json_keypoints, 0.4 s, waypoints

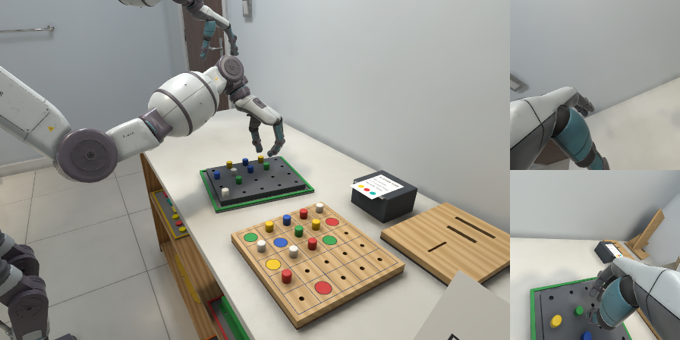R 774 -384 105, 0 1 -100, 39 -92 -1, 22, tips 21 36 154, 34 79 155, 9 80 155. L 879 -3 340, 0 0 -100, -100 0 0, 119, tips 22 14 152, 30 -130 154, 6 -130 154. Camera 174 -1078 512, 55 69 -47, 77 -64 -3
{"right": {"points": [774.8, -385.0, 225.2, 765.9, -364.6, 105.3, 782.6, -403.7, 105.0], "thumb": [20.9, 36.4, 153.7], "index": [33.9, 78.9, 154.5], "middle": [8.6, 79.5, 154.5]}, "left": {"points": [879.2, -2.6, 460.4, 809.6, -2.6, 340.5, 948.6, -2.6, 340.4], "thumb": [21.5, 13.5, 151.9], "index": [29.9, -129.7, 153.6], "middle": [5.8, -130.2, 154.5]}}

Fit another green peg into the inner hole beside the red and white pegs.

{"right": {"points": [782.5, -373.4, 198.6, 774.4, -352.8, 78.8, 791.4, -391.2, 78.4], "thumb": [21.2, 36.9, 153.2], "index": [33.8, 78.5, 154.8], "middle": [8.6, 79.6, 154.5]}, "left": {"points": [878.8, -2.7, 460.5, 809.2, -2.6, 340.6, 948.2, -2.6, 340.5]}}
